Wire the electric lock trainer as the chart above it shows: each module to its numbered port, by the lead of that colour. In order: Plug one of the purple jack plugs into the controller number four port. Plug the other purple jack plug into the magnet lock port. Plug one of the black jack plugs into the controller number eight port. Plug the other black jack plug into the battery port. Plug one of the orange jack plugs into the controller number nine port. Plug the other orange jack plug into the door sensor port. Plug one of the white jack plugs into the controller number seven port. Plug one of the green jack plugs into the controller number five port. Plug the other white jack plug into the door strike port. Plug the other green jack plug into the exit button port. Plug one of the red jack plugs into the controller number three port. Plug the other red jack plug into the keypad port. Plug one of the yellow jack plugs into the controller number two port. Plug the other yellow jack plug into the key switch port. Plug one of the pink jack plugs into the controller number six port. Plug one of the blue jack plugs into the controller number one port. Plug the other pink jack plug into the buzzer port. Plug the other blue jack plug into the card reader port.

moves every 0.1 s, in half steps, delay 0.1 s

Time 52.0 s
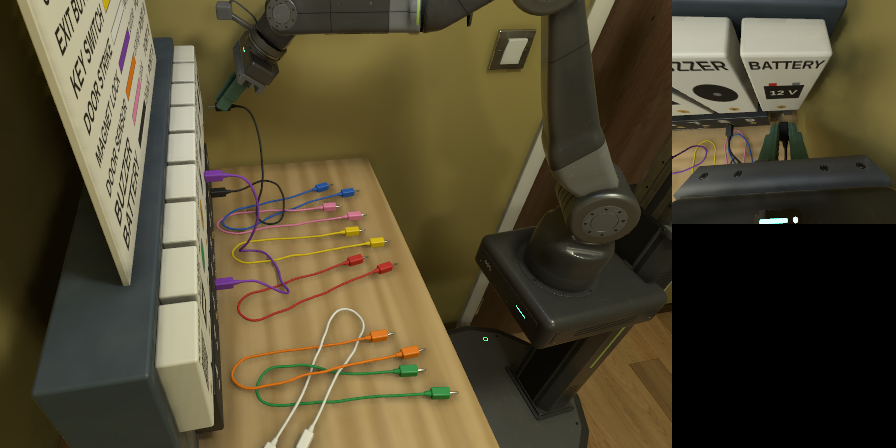C542 R452614452441581496477488597013e572540427

R504496495
hold
hold
R503498500
hold
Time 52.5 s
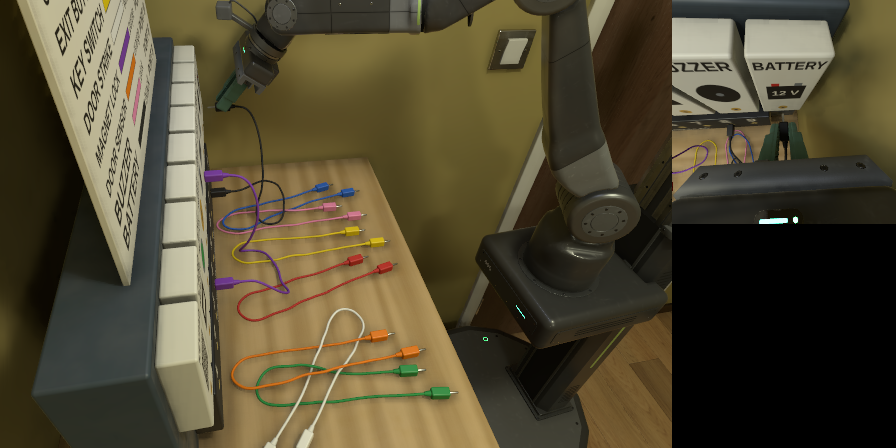C542 R452613452441581496477488597013e572540427

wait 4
R502498499
R498498497
R492496496
R491496494
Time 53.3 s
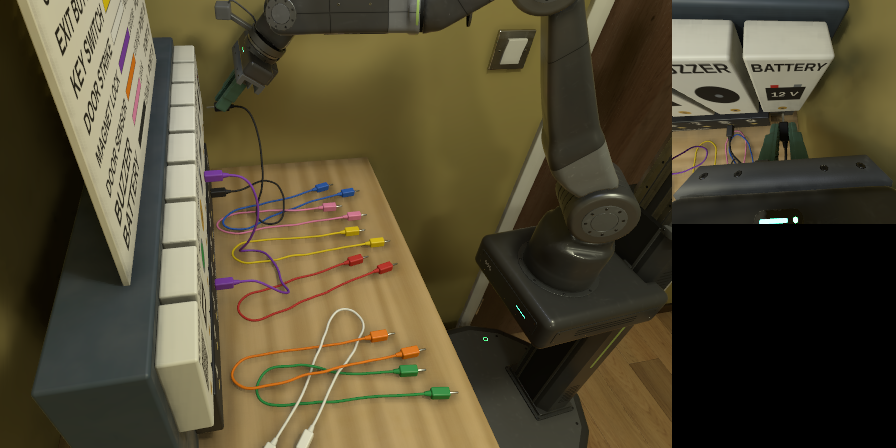C542 R451613451441581496477488597013e571540427

R492498496
R493498497
R492498496
R492498496
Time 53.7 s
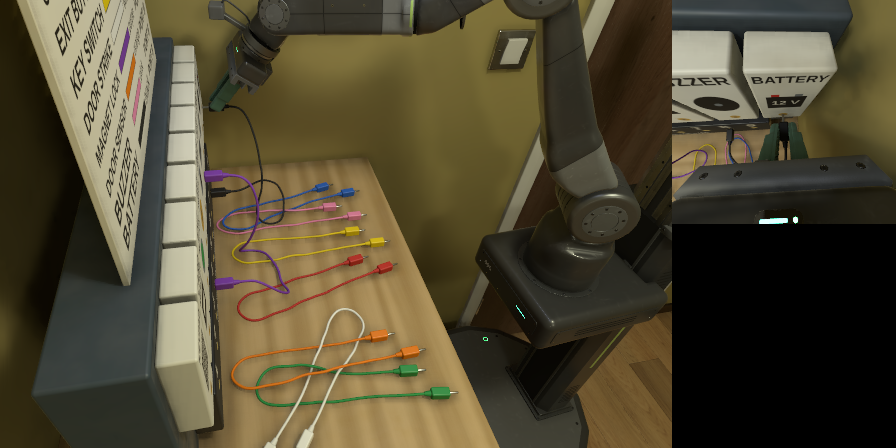C542 R449613451441581496477488597013e569541427

R491496494
R489496495
R489498495
R486498495
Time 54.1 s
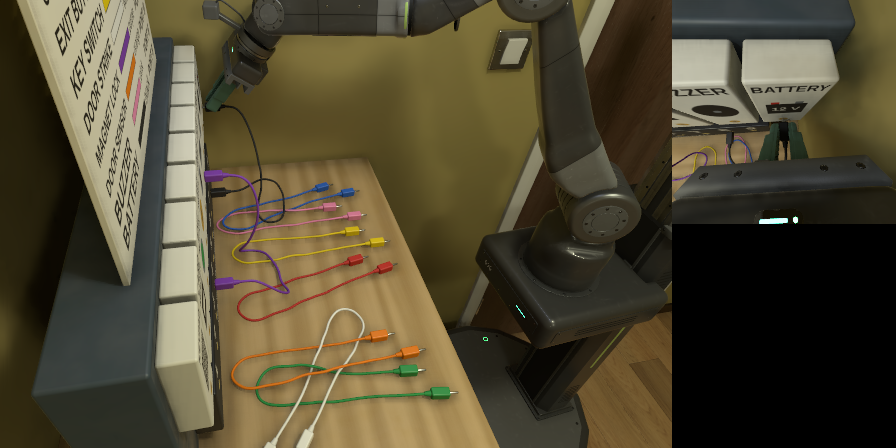C542 R447613451442581496477488597013e568542427

R486498495
R488498494
R495498496
R499498498
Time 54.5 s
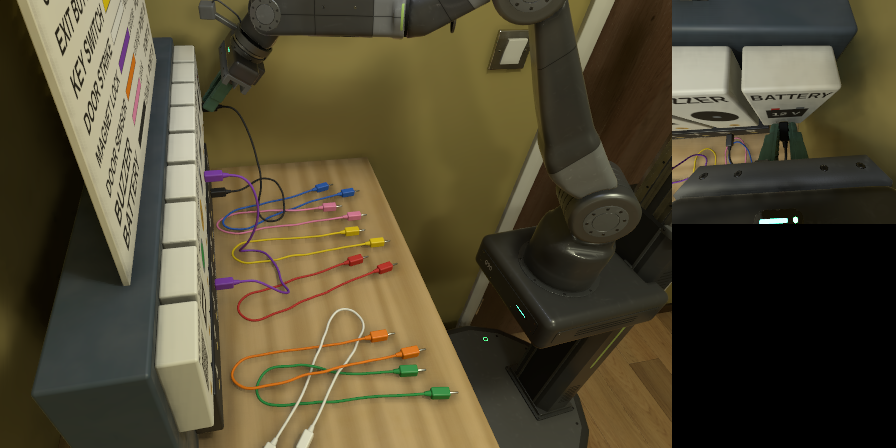C542 R446613450442581496477488597013e566543427

R500498497
hold
hold
R502498499500500500500
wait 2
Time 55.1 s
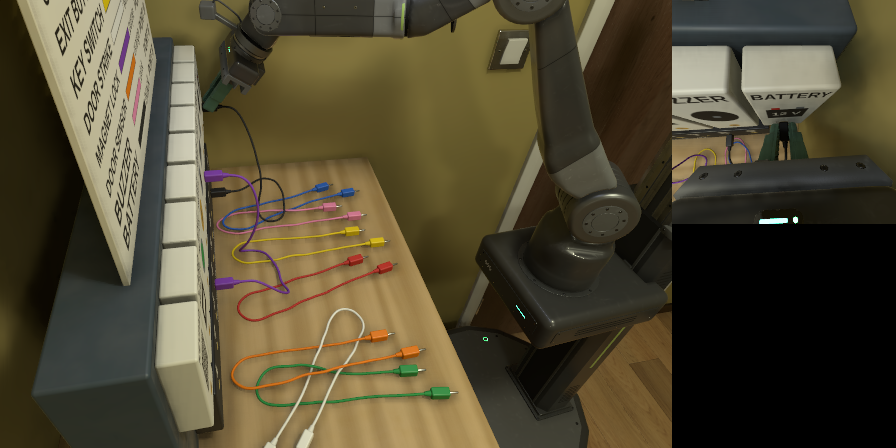C542 R446613450442581496477488597013e567543427

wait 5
R503498500500500500515
hold
hold
hold
hold
R503498498
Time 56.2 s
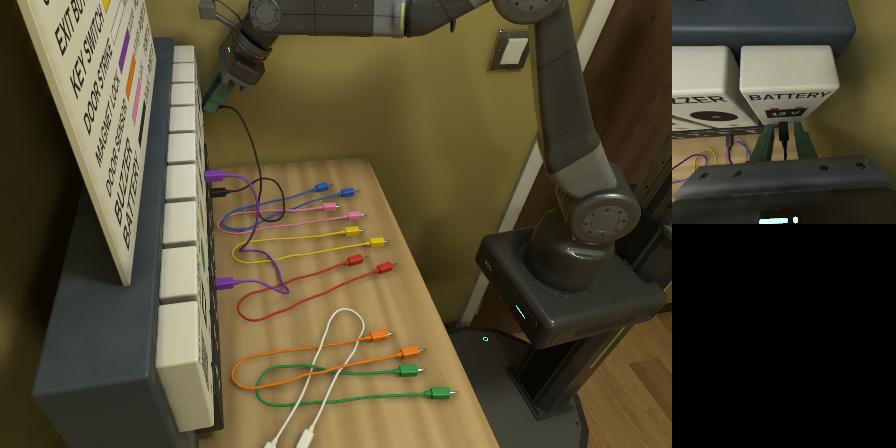C542 R446614451442581496477488597028e567543427

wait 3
R505492496
R509486496501498502500
R521474492501496502500
R536462484498492501500
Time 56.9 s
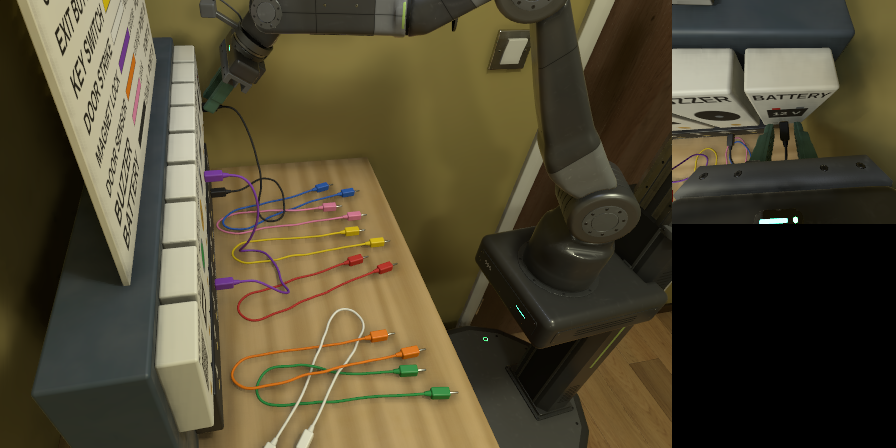C542 R447612450441581496477488597028e568542427

R556444462498482501500
R571432441500472500500
R578430424499466498500
R577440415499460498500
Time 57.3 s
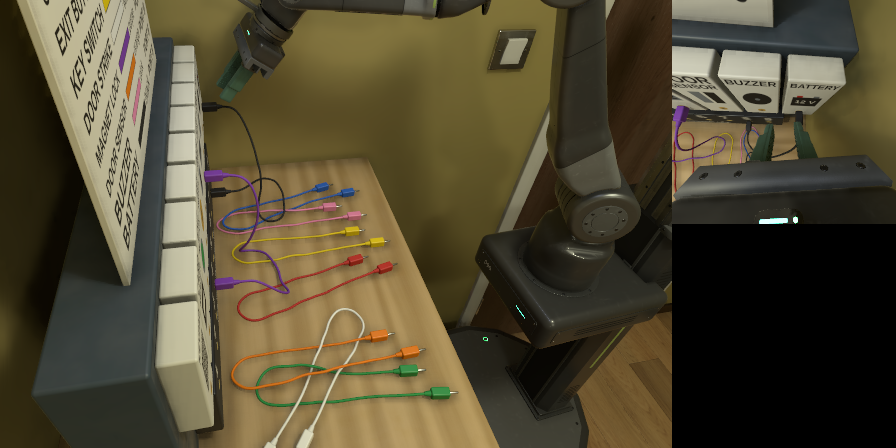C542 R457601443442580488465488593028e579535425

R576456413499450498500
R576468413498442497500
R574482415498436497500
R572494416498432497500
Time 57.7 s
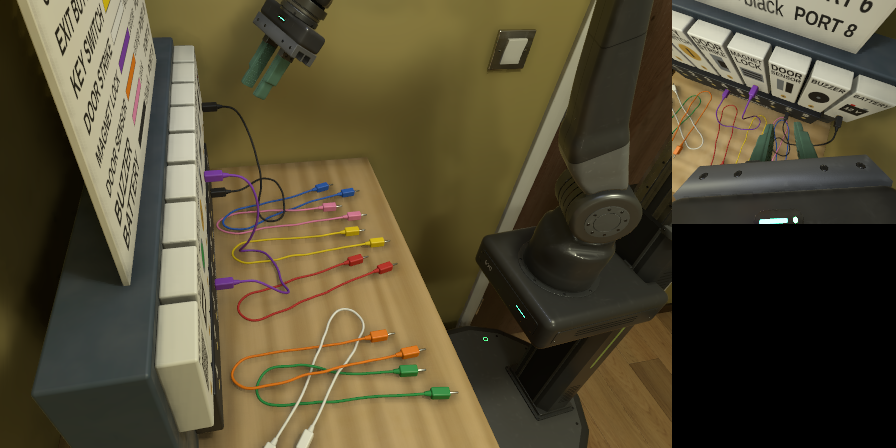C542 R473591425450581469435489575028e592530422

R568504419498428497500
R565512423498426497500
R565520426498426497500
R562524428499424496500
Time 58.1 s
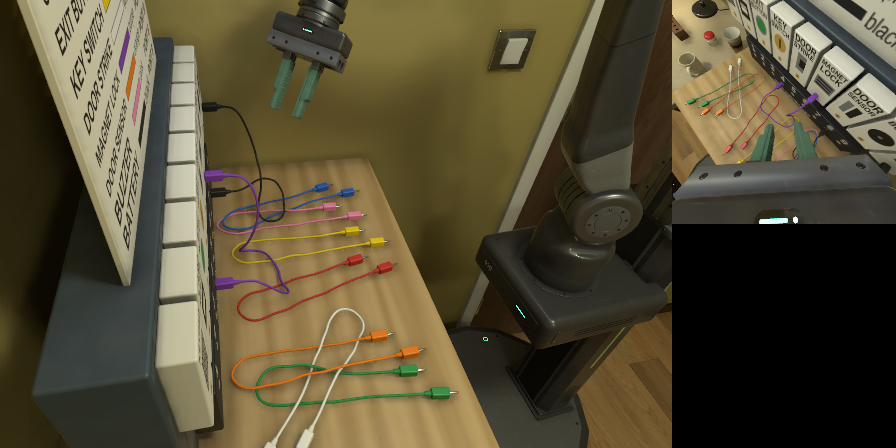C542 R489592406477581446404491527028e593529421

R559528431499424496500
R558534433499424496500
R558540436500424497500
R554544439502424496500
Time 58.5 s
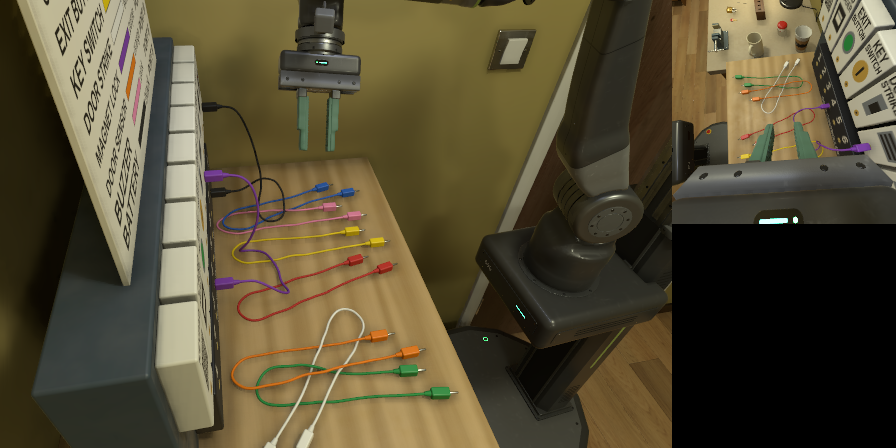C542 R502599391511581443404494472028e586532416

R553548440502426496500
R549550442500426497500
R549554445502426499500
R547558449503426498500
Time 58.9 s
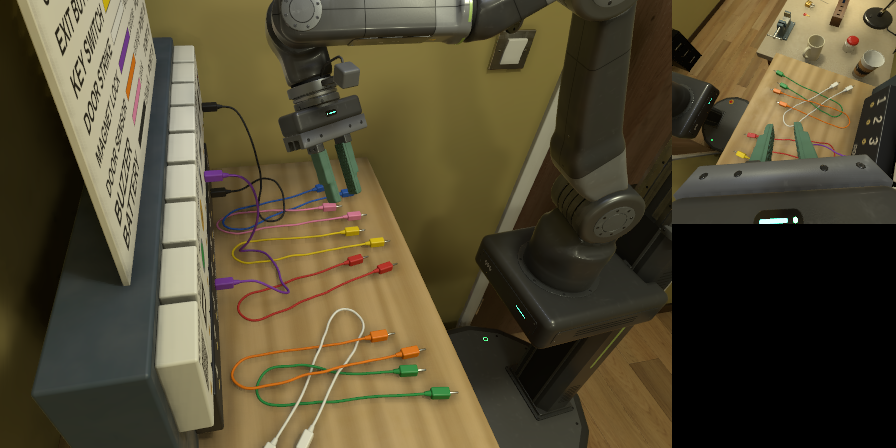C542 R511608380538581456429496430028e579536410

R545562450503426498500
R542564452503428500500
R539566452503430500500
R535570453503432500500
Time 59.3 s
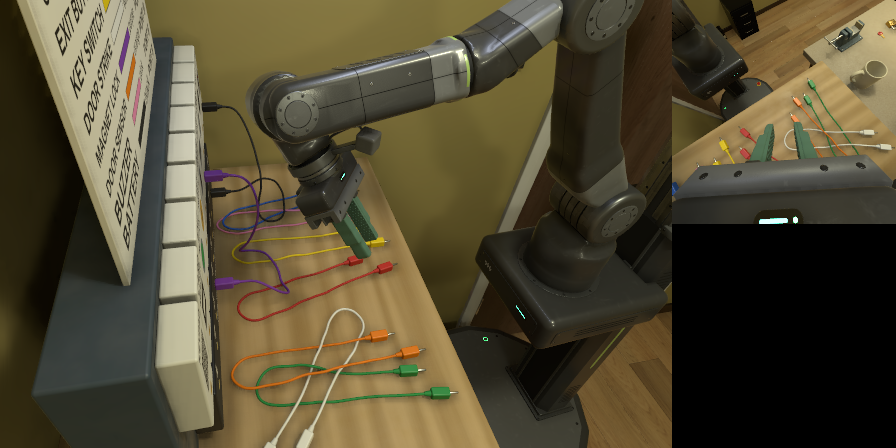C542 R521624368556582489483498402028e573543394

R520580456503438500500
R505586462501450502500
R488578474500470500500
R482560488
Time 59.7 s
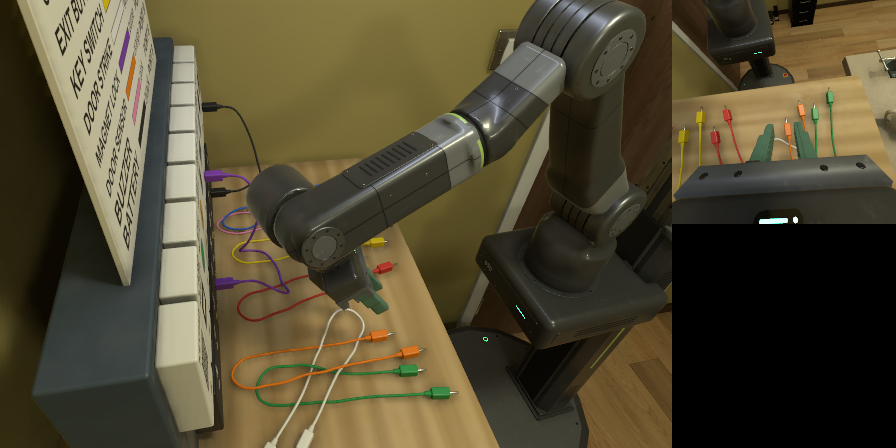C542 R524639359556582512522500402028e569549383

R484538499
R494520502
hold
hold
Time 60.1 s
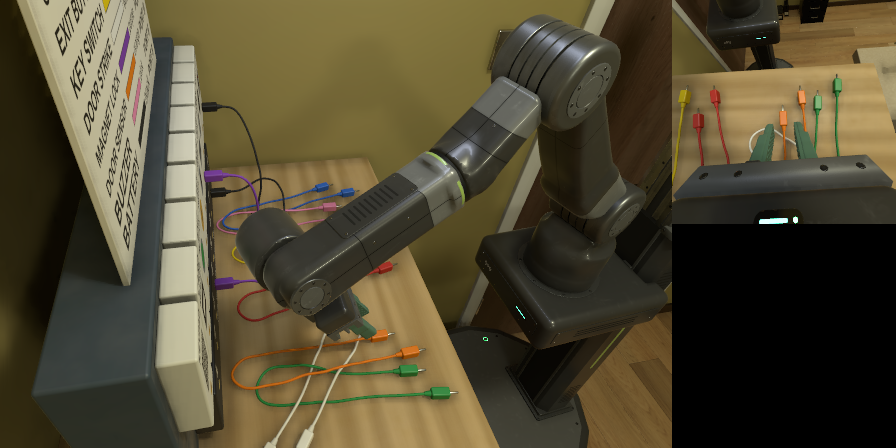C542 R521649358556582515526500403028e564555379

hold
R501500502
hold
R501500504
R501500504
hold
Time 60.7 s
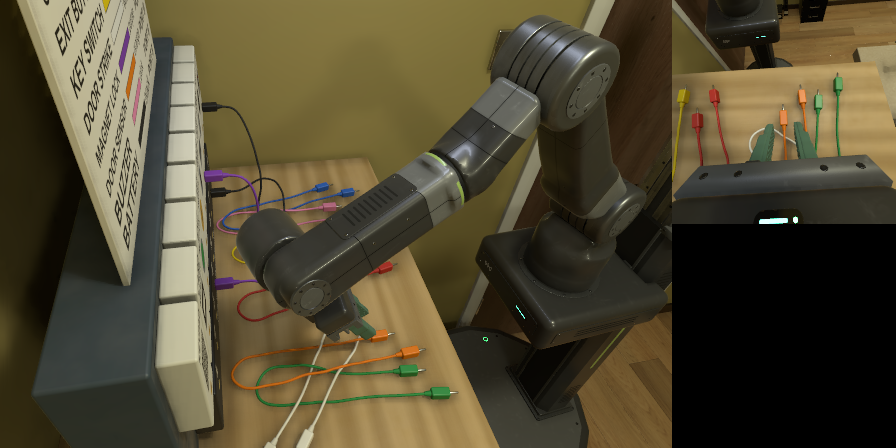C542 R521649358556582515526500403028e564555379

hold
R507506503
R514514505
R520524508500502500500
R525530507
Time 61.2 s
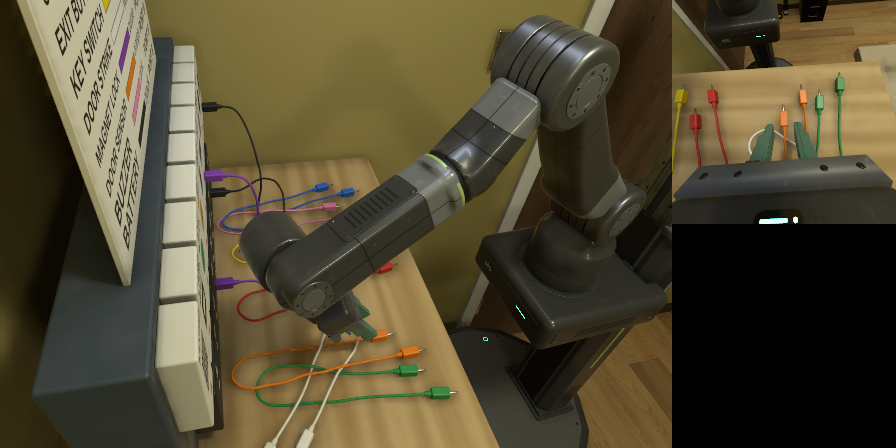C542 R523651358556582515526500403028e564555379

R525528507500502500500
R519524506500502500500
R514514505
R508508504
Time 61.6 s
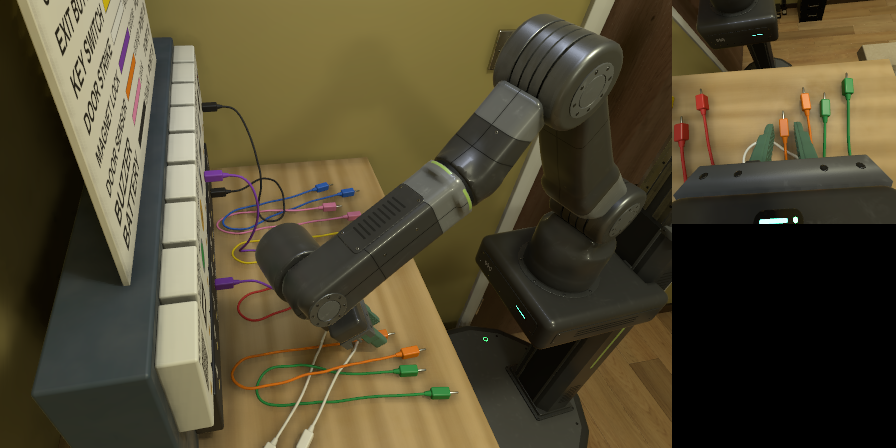C542 R527657360556581514524500403028e565554378

R504502502500500500500
hold
hold
R501498502500500500472
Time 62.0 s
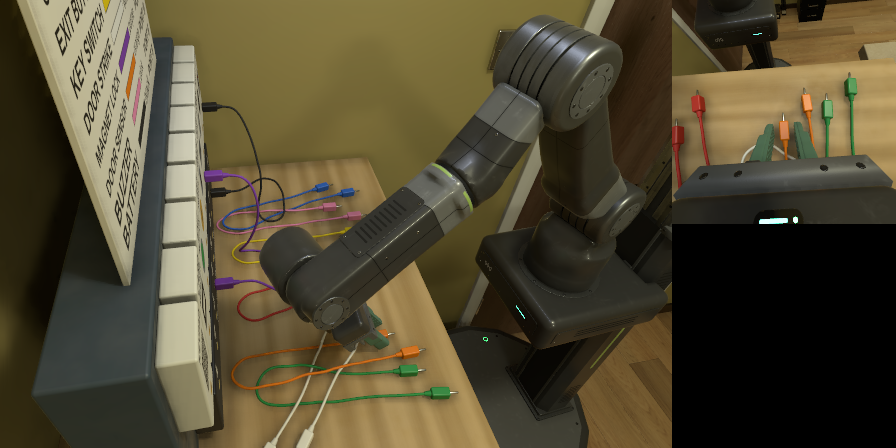C542 R528658360556581514524500403028e564555378

hold
hold
hold
hold
hold
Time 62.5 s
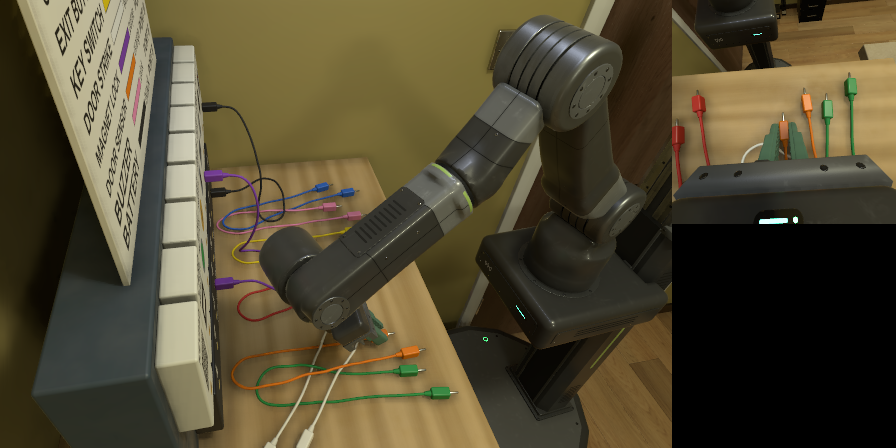C542 R528658360556581514524500403013e564555378

hold
hold
R501488502
R501474502
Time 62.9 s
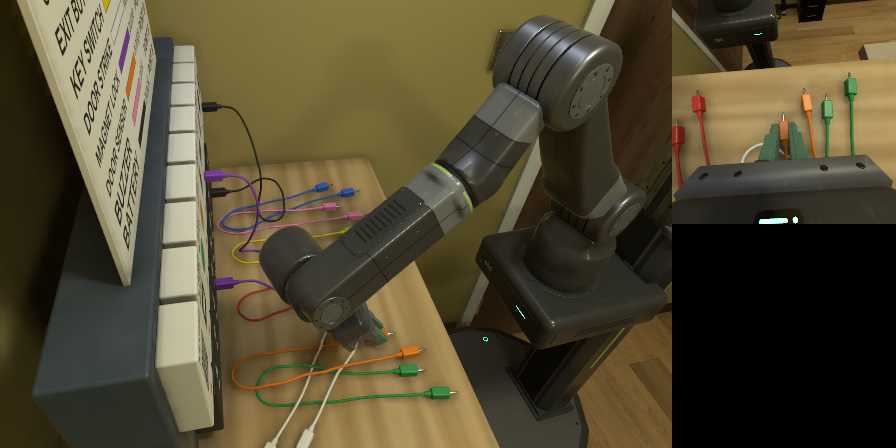C542 R528658360557581514524500403013e564555378

R501444502
R498414501
R496390501500502500500
R491380504499506498500
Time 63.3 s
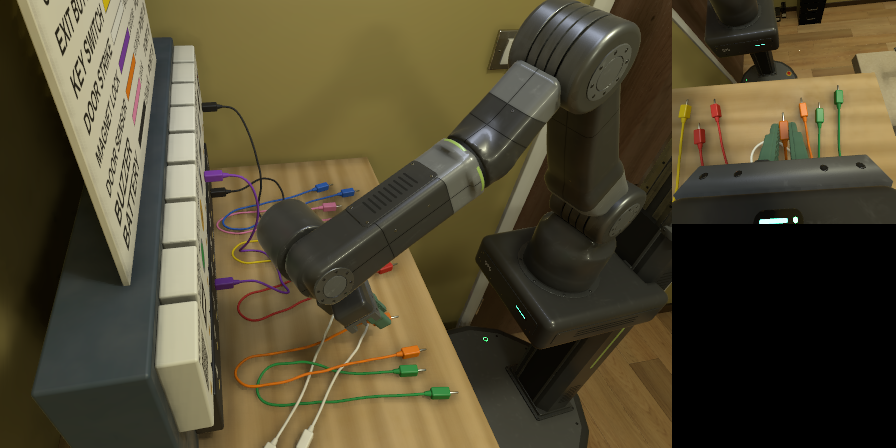C542 R527641360556582513523500403013e570548382

R482384520500522497500
R476398539502538499500
R474426553500552500500
R475452558499562498500
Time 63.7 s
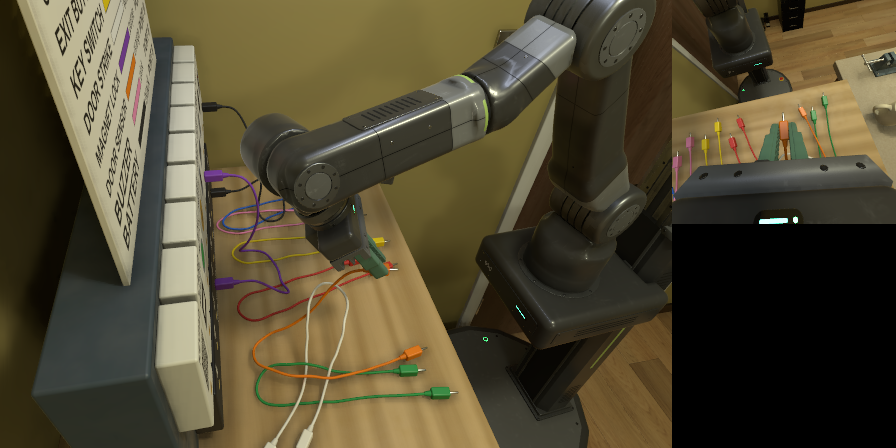C542 R523621365558582502504500400013e573544389

R474472563499566498500
R472480567500568500500
R472482567500572500500
R471484570500576500500
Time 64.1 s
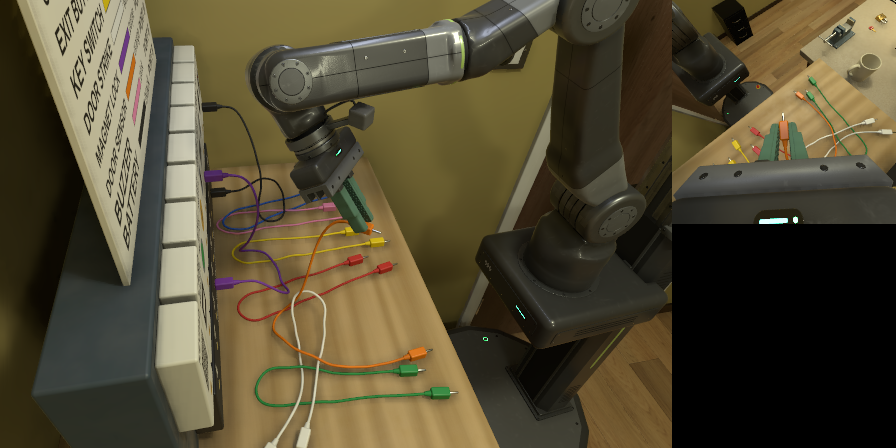C542 R516614380550581470449500414013e575538406

R471484570501576502500
R471482570501576502500
R472482567500576500500
R472482567500576500500
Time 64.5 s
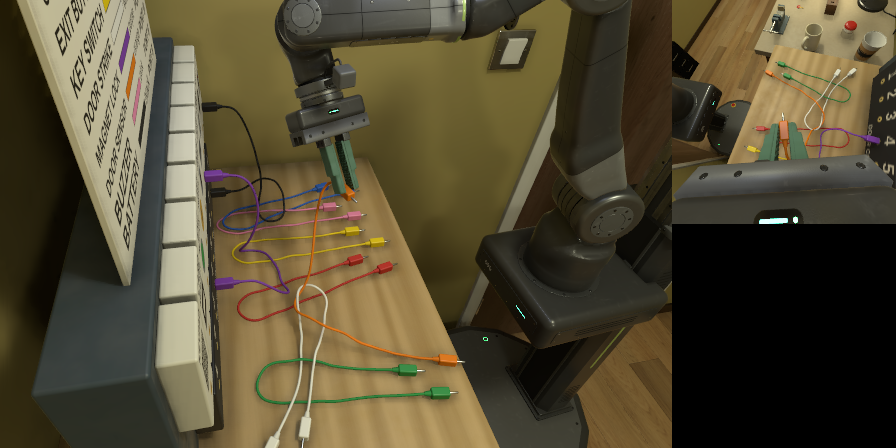C542 R510612393529581449414500450013e580535415

R472482567500576500500
R472482567501578502500
R470484568503578500500
R470482568502576499500
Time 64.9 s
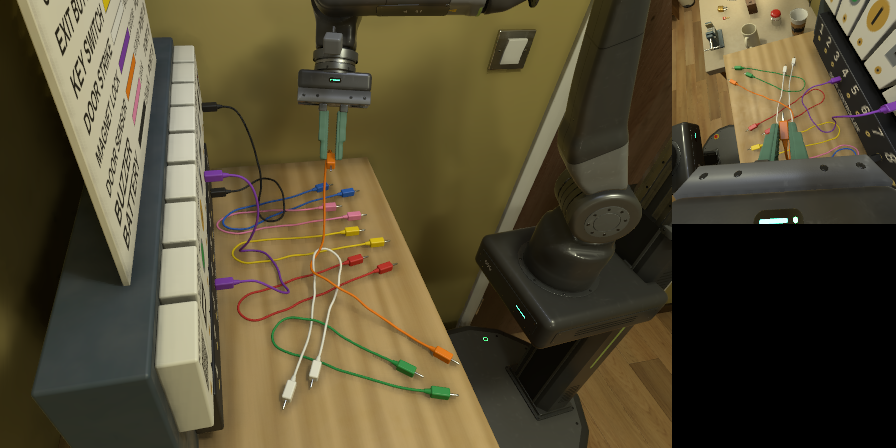C542 R503608410493581442401500513013e593529423

R470482568500576500500
R471482570501576502500
R471482573501576502500
R468482575503576500500
